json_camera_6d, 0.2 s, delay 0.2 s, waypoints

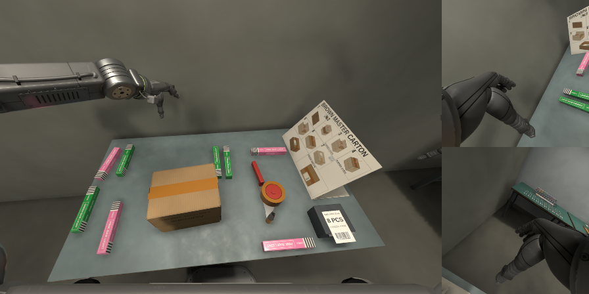R 696 30 528, -2 45 89, 100 -8 6, 81, tips 13 -10 104, 18 89 104, 4 89 106, -11 82 104, -23 76 91. L -179 -146 566, 9 48 87, -39 82 -42, 81, tips 13 10 103, 18 -87 105, 4 -89 105, -10 -90 102, -24 -87 86. Base. Head 0 50. Camera 764, 0 -64 -77
{"right": {"position": [0.696, 0.030, 0.528], "rotation": [-0.096, -0.889, 0.448, 0.995, -0.077, 0.060], "gripper": 0.081, "thumb": [0.013, -0.010, 0.104], "index": [0.018, 0.089, 0.104], "middle": [0.004, 0.089, 0.106], "ring": [-0.011, 0.082, 0.104], "little": [-0.023, 0.076, 0.091]}, "left": {"position": [-0.179, -0.146, 0.566], "rotation": [0.917, 0.304, -0.258, -0.390, 0.822, -0.416], "gripper": 0.081, "thumb": [0.013, 0.010, 0.103], "index": [0.018, -0.087, 0.105], "middle": [0.004, -0.089, 0.105], "ring": [-0.010, -0.090, 0.102], "little": [-0.024, -0.087, 0.086]}, "base": [0.000, 0.000, 0.000], "head": [-0.001, 0.871]}

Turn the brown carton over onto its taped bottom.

{"right": {"position": [0.695, 0.030, 0.528], "rotation": [-0.096, -0.886, 0.454, 0.995, -0.079, 0.057], "gripper": 0.081, "thumb": [0.013, -0.010, 0.103], "index": [0.018, 0.089, 0.104], "middle": [0.003, 0.089, 0.106], "ring": [-0.011, 0.090, 0.102], "little": [-0.023, 0.086, 0.087]}, "left": {"position": [-0.179, -0.146, 0.566], "rotation": [0.918, 0.305, -0.254, -0.388, 0.823, -0.414], "gripper": 0.081, "thumb": [0.013, 0.010, 0.104], "index": [0.018, -0.088, 0.104], "middle": [0.004, -0.089, 0.105], "ring": [-0.010, -0.089, 0.103], "little": [-0.024, -0.088, 0.086]}, "base": [0.000, 0.000, 0.000], "head": [-0.001, 0.871]}
